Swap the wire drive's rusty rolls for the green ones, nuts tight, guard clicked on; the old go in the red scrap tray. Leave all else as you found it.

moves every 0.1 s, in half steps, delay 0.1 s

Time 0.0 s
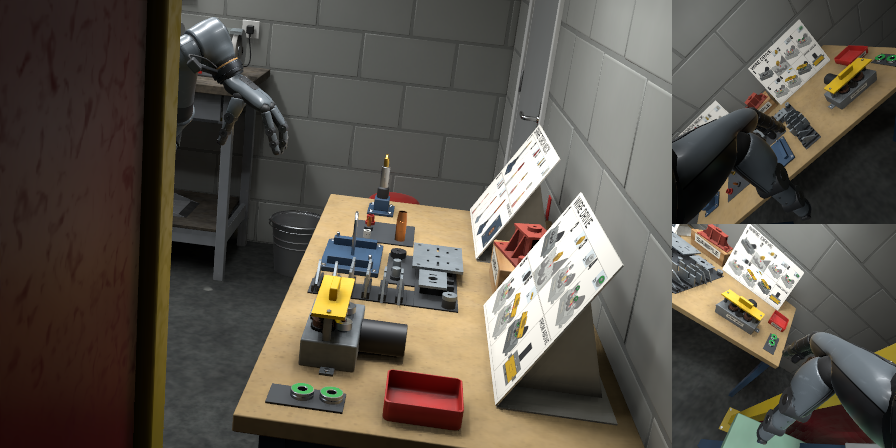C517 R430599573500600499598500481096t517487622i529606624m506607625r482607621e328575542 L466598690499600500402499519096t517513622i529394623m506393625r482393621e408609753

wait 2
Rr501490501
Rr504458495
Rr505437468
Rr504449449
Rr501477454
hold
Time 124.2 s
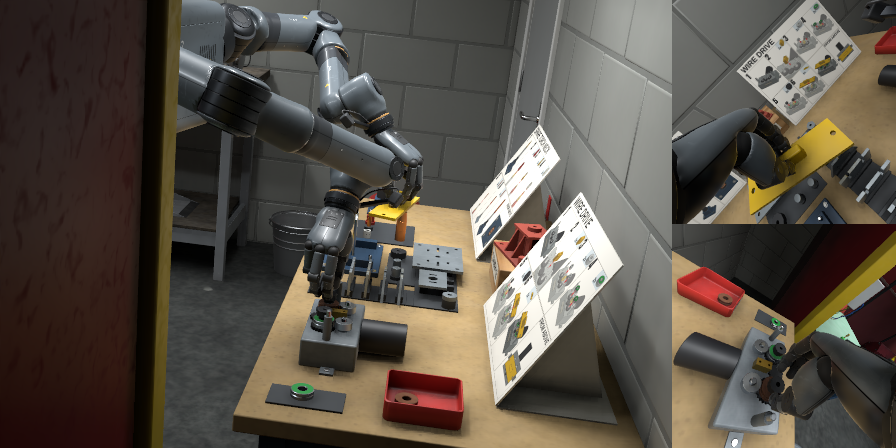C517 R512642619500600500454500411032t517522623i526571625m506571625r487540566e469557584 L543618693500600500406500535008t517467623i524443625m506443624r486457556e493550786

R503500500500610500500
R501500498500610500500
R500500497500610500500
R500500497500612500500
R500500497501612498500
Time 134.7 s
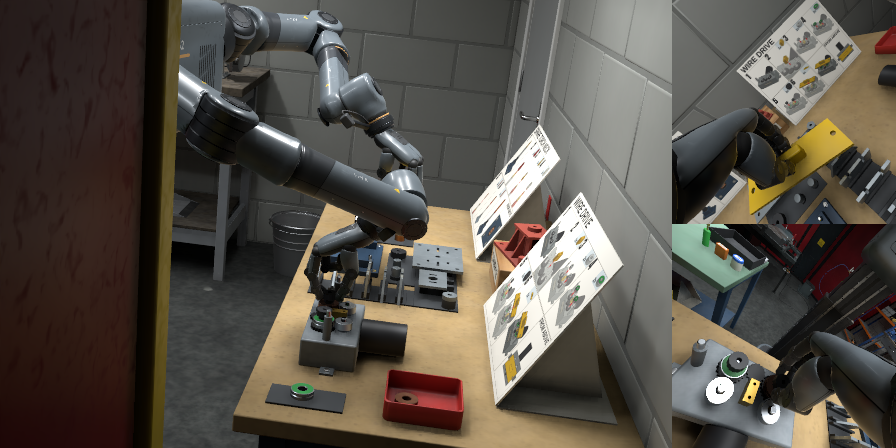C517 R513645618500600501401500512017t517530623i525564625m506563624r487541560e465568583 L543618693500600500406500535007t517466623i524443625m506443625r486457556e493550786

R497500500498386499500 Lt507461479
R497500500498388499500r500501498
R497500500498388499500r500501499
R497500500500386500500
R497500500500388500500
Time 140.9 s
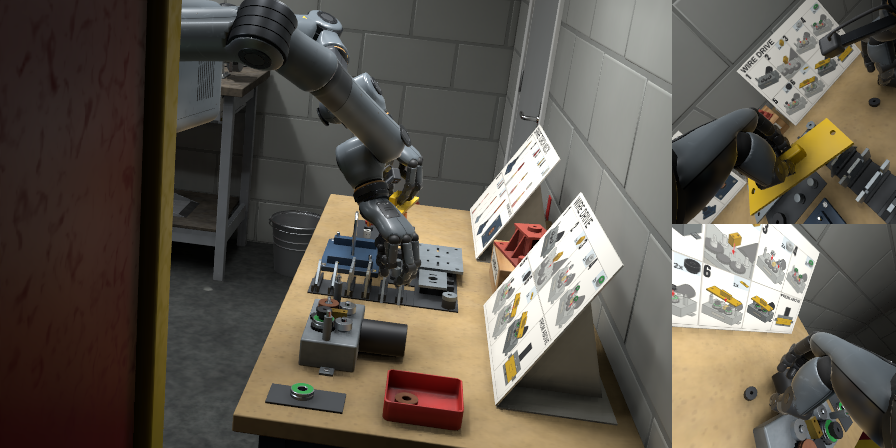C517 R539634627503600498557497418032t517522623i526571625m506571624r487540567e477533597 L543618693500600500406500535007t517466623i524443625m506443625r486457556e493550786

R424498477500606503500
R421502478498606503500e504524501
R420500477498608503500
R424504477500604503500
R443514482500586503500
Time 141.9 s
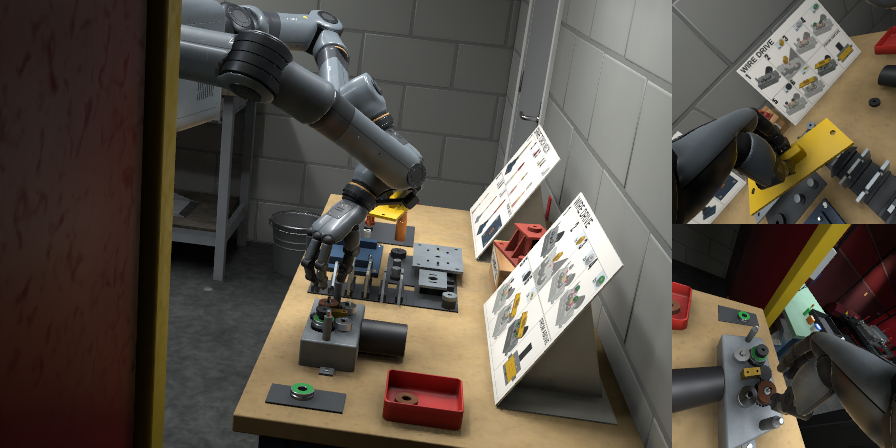C517 R513638619498600498428497431032t517522623i526571625m506571624r487540567e476545592 L543618693500600500406500535007t517466623i524443625m506443625r486457556e493549786

hold
hold
hold
hold
R500508500t500497500i500503499m500503500
R498518499t500495500i500505499m500505500
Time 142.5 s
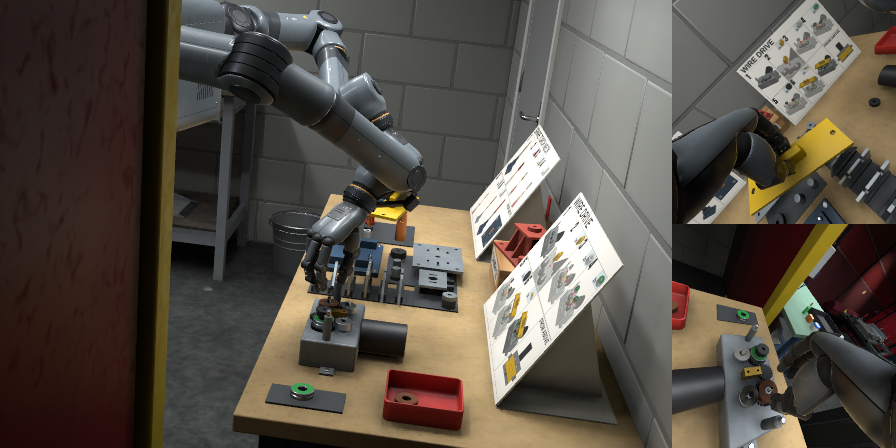C517 R513639619498600498426497432032t517522623i526571625m506571624r487540567e476545592 L543618693500600500406500535007t517466623i524443625m506443625r486457556e493549786

R498526499i500504500
R501530498
R500532500
R500530500
R499522502
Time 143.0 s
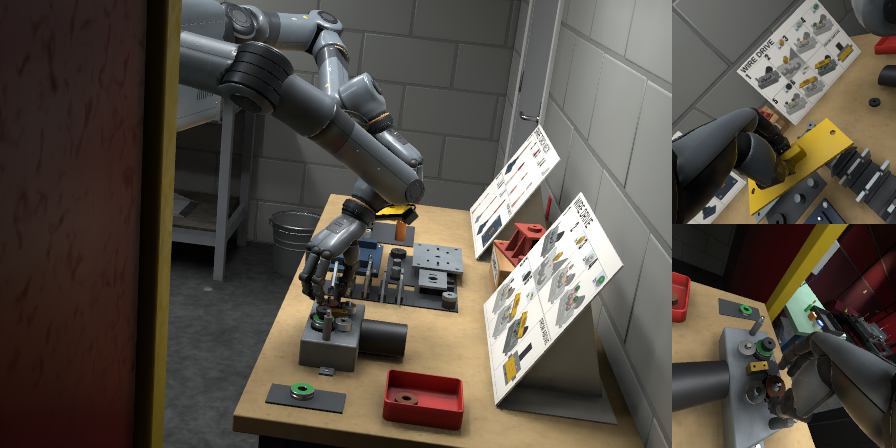C517 R513646618498600498426497432042t517518623i526576625m506576624r487540567e476550594 L543618693500600500406500535007t517466623i524443625m506443625r486457556e493549786

R500514500
R498508499
hold
hold
hold
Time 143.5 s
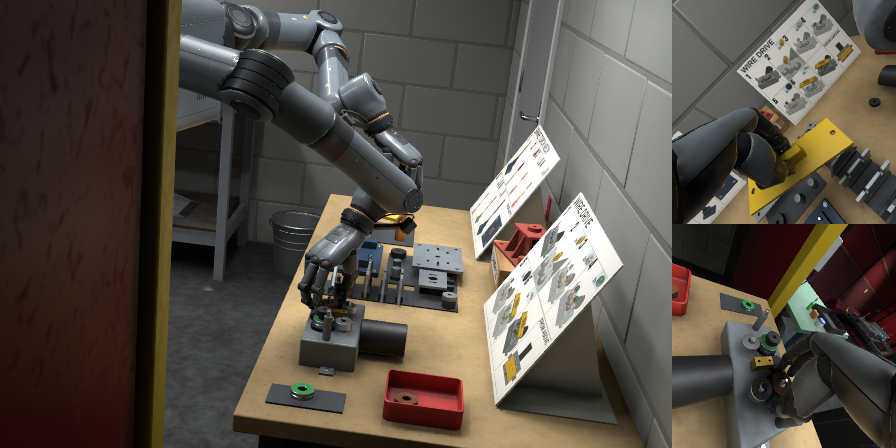C517 R513649618498600498427497432041t517518623i526575625m506576624r487540567e477552595 L543618693500600500406500535007t517466623i524443625m506443625r486457556e493549786

Rt500505500i500495500m500496500
hold
Rt500505500m500496500
Rt500504500i500495500m500496500
Rt500499500i500495500m500496500
Ri500495500m500496500
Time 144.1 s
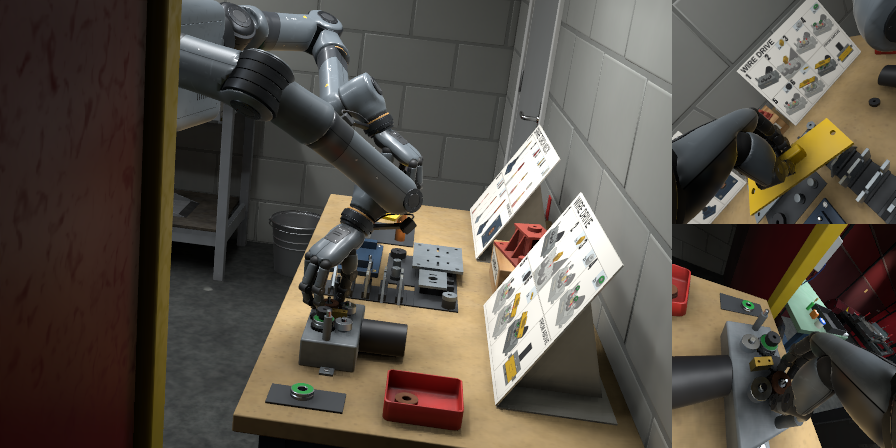C517 R513649618498600498427497432032t517522624i526571625m506570624r487540567e477552595 L543618693500600500406500535007t517466623i524443625m506443625r486457556e493549786

Ri500499500m500496500
Rm500495500
Rt501508499i500496499m500498499r500500499
Rt501516497i499492498m500496498r500500497
Rt502521495i499489497m500493497
Rm500492497r500500497
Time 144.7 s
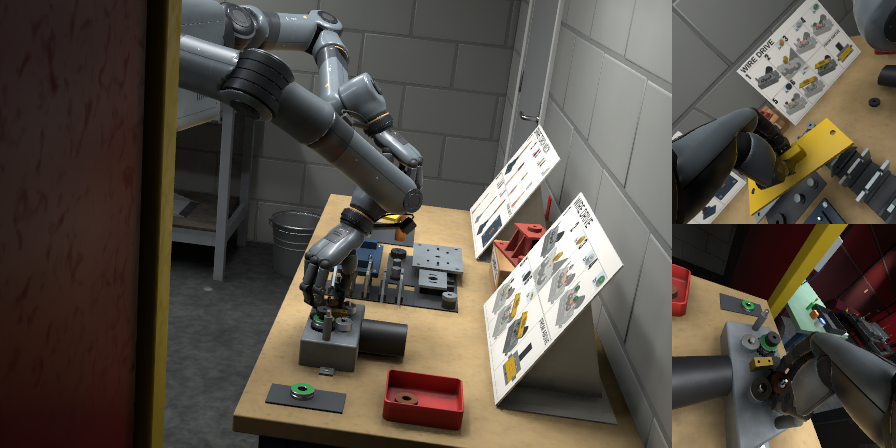C517 R513649618498600498427497432030t517522623i525569625m506567624r487540566e477552595 L543618693500600500406500535007t517466623i524443625m506443625r486457556e493549786

R500500500i499488497m500491497r500500497
Rr500500497
Rr500500497
hold
Rr500501497
hold
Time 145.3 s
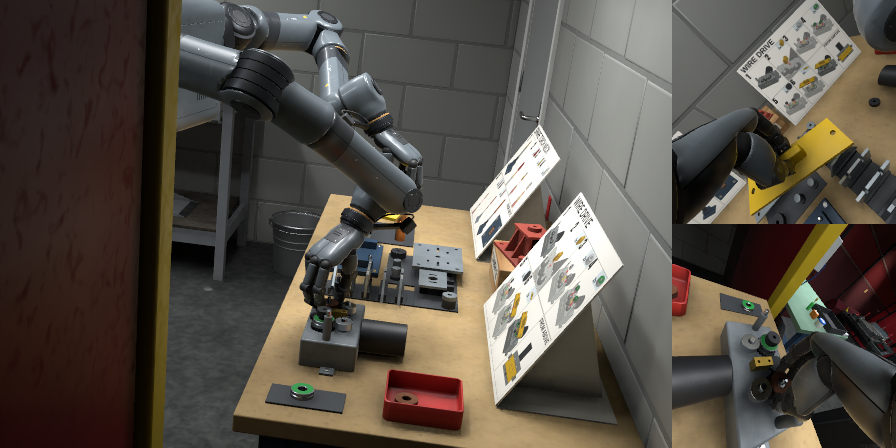C517 R513649618498600498427497432028t516523623i525568625m506567624r487540560e477552595 L543618693500600500406500535007t517466623i524443625m506443625r486457556e493549786

hold
R500490500r500501498
R500476500
R500454500500492500500
R504440495500480500500
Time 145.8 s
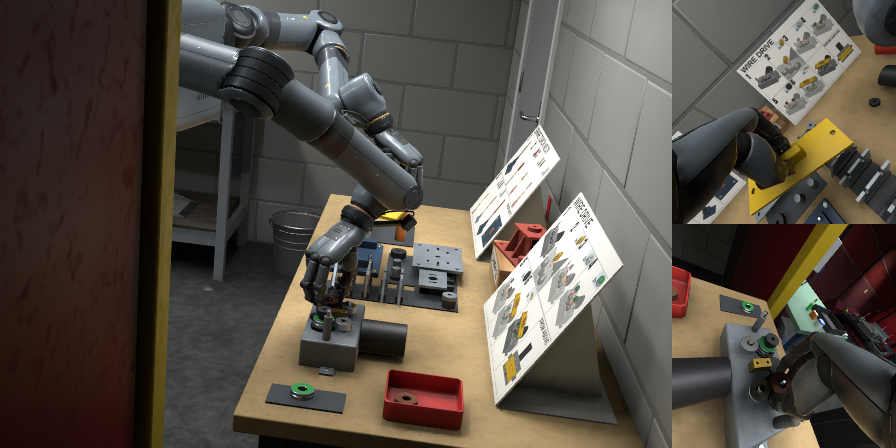C517 R513647618498600498427497432028t516523623i525568625m506567624r487542557e477550594 L543618693500600500406500535007t517466623i524443625m506443625r486457556e493549786

R526442469501458498500
R548456436500442500500
R568474411500436500500
R575492401500440500500
R579500397500442500500
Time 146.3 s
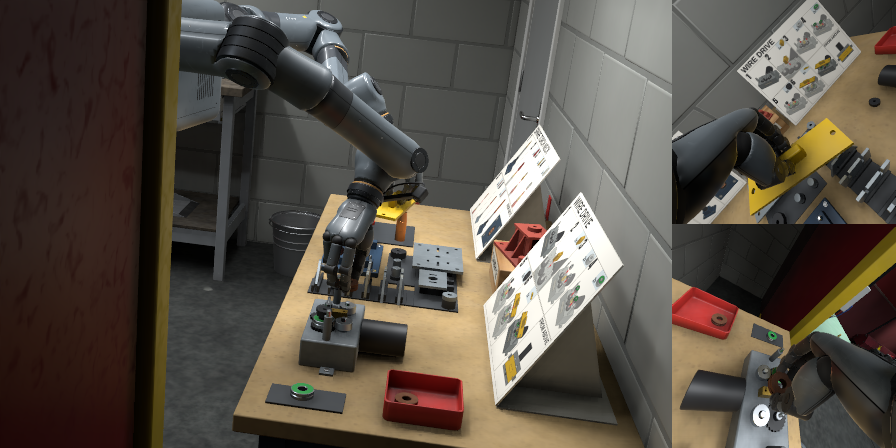C517 R522635607499600498459498409028t516523623i525568625m506567624r487542556e474539589 L543618693500600500406500535007t517466623i524443625m506443625r486457556e493549786

R579500399500444500500
R579498399500444497500
R578500398500442497500
R578502398500442497500
R573510405500444497500
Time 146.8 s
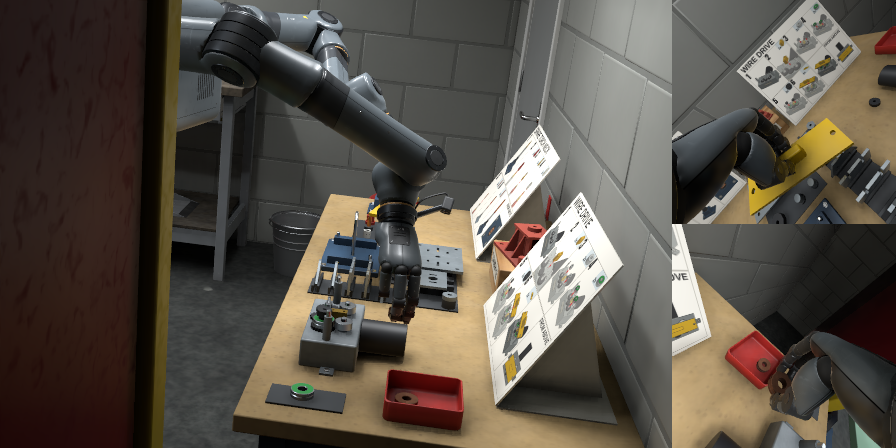C517 R541634583499600498506498400028t516523623i525568625m506567624r487542556e470538583 L543618693500600500406500535007t517466623i524443625m506443625r486457556e493549786

R555534428500450497500
R532560454500458497500
R515566481500468497500
R504554495501480496500
R500536500500488497500
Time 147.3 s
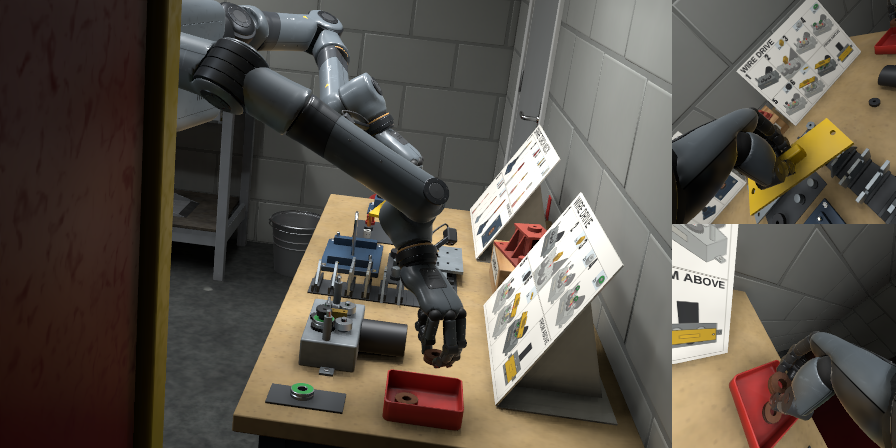C517 R556645564500600497551498414028t516523623i525568625m506567624r487542556e468548581 L543618693500600500406500535007t517466623i524443625m506443625r486457556e493549786

R500522500501494498500
R499510502501496498500
R499506502
hold
hold
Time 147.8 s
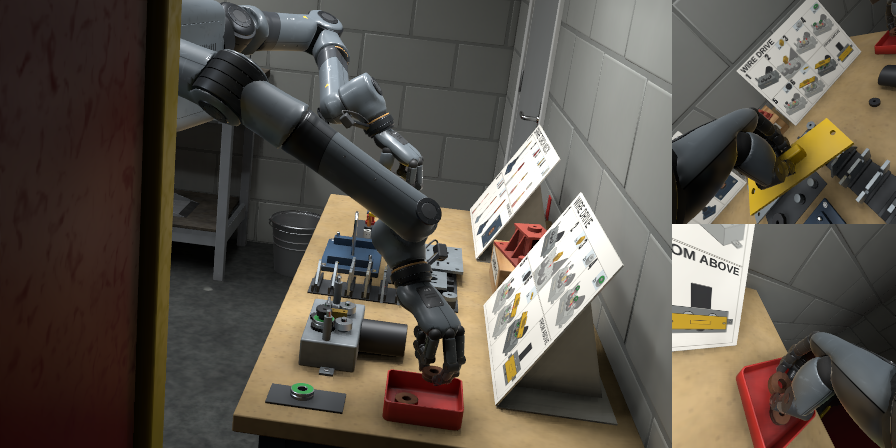C517 R556650564501600498557497418028t516523623i525568625m506567624r487542556e468552581 L543618693500600500406500535007t517466623i524443625m506443625r486457556e493549786

hold
R500520497
R501540496
R501548496
R501544498
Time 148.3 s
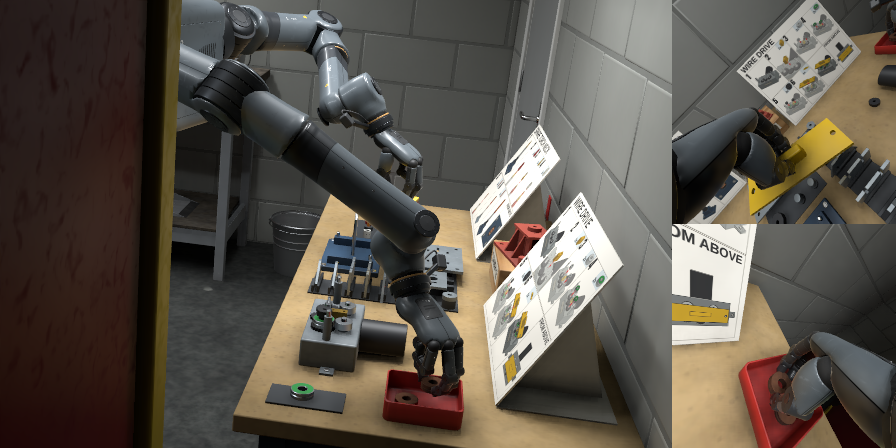C517 R556655563501600498557498418028t516523623i525568625m506567624r487542556e468556582 L543618693500600500406500535007t517466623i524443625m506443625r486457556e493549786

R500532500
R500518500
hold
hold
R500506500
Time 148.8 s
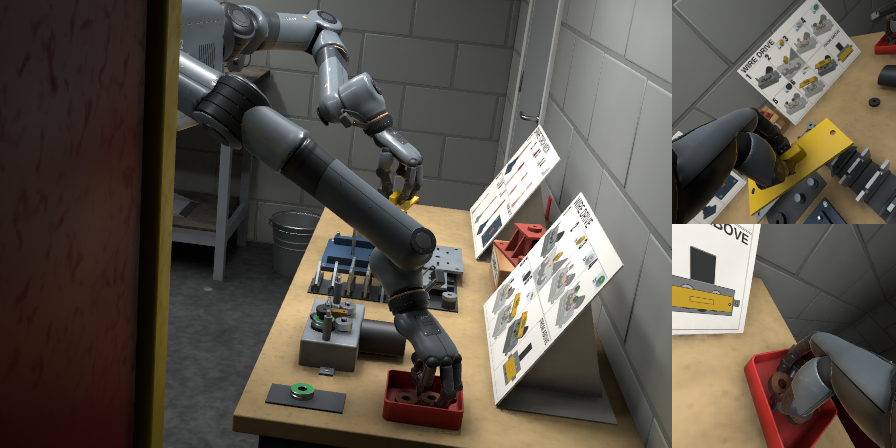C517 R556661563502600498557498418028t516523623i525568625m506567624r487542556e469562585 L543618693500600500406500535007t517466623i524443625m506443625r486457556e493549786

hold
Rt502515497i499492498m500493498r500501500
Rt501505499i500497499m500498499
Rt500499500i500501500m500501500r500499500
Rt500499500i500501500m500501500r500499500
Rt500498500i500501500m500501500
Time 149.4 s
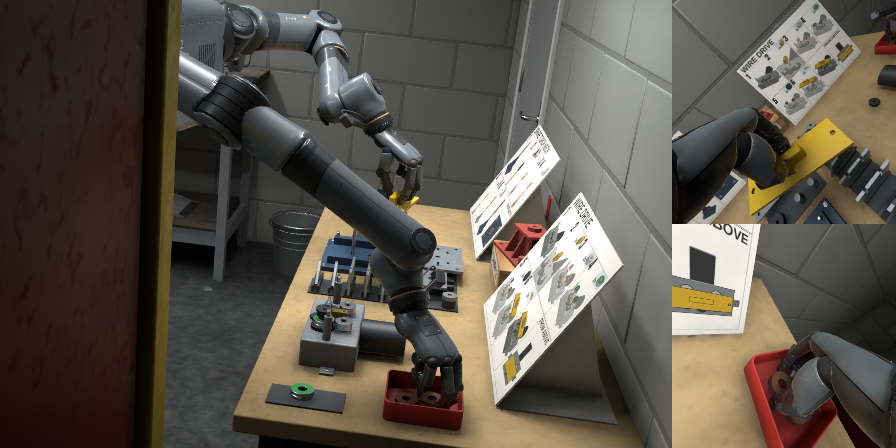C517 R556662563502600498557498418031t516522623i526570625m506569624r487542556e469562585 L543618693500600500406500535007t517466623i524443625m506443625r486457556e493549786

Rt500497500i500502500m500502500
Rt500494501i501505500m500506500r500500502
Rt501494501i501506500m500506500r500499505
Rt501493501i500503500r500500506
Rt501493501m500501500r500499506
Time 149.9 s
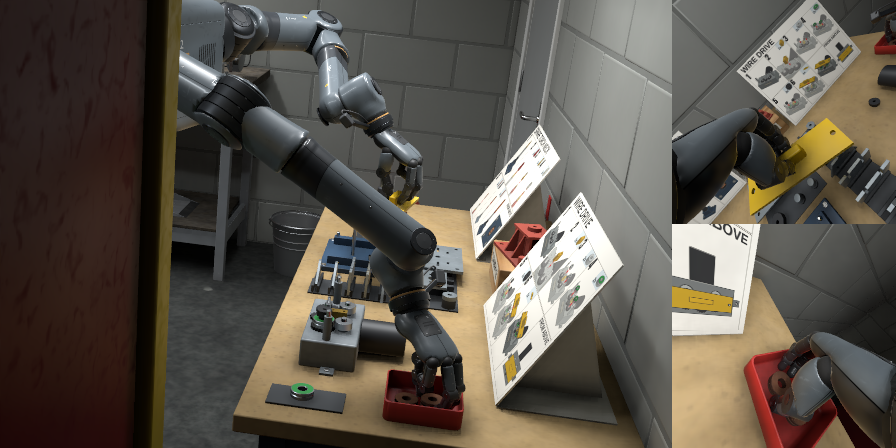C517 R556661563502600498557497418038t516520623i526575625m506574625r487541559e469562585 L543618693500600500406500535007t517466623i524443625m506443625r486457556e493549786

R497504500t501493501r500499505
R499492502r500499504
R499474502499502502500t500494500
R494438501498506499500t500500499
R480416500500512500500t500504500e486418469 Lt507461479m500519489
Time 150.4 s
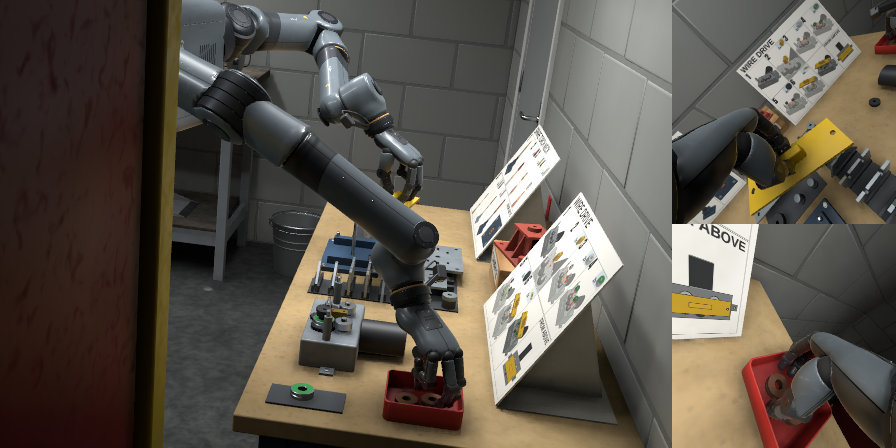C517 R556658563501600498556498417046t517513624i526576625m506575625r487540566e469559584 L543618693500600500406500535007t517466623i524443625m506443625r486457556e493550786

R444434498500516500500t500505500
R408470498499518502500
R390492496500520503500
R388498495502520501500
R388500495502520501500
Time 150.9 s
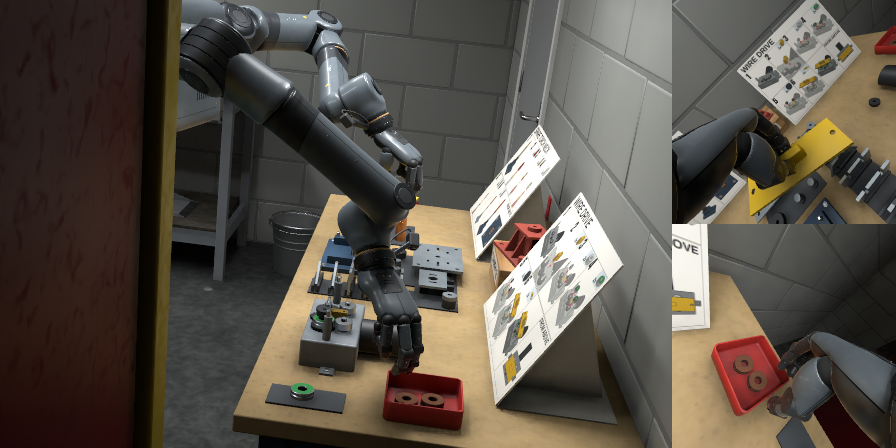C517 R536646562502600497543497410041t517517624i526575625m506575625r487540566e462540574 L543618693500600500406500535007t517466623i524442625m506443624r486457556e493550786

R385500496500522503500
R387500497499522502500
R391506498499520502500
R428520498500516503500
R463532499500512503500
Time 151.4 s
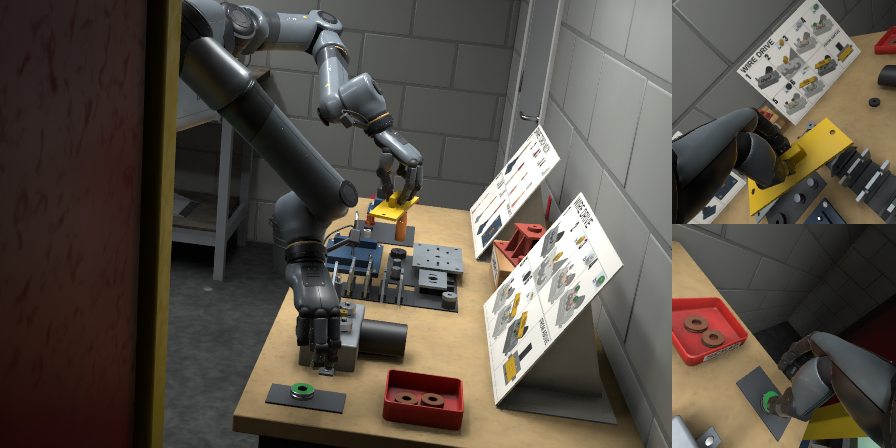C517 R508647561502600497525497403041t517517624i526575625m506575625r487540566e448533565 L543618693500600500406500535007t517466623i524442625m506443624r486457556e493550786

R488530499500508503500
R497520500
R500510500500502500500
hold
hold
